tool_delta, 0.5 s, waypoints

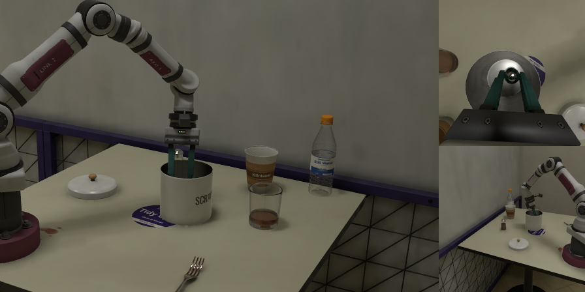R -69 599 1432, -1 94 -34, -100 0 1, 32. Camera 1432, 1 33 94, 100 -4 0

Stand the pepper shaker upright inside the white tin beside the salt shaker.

R498500505500499500515
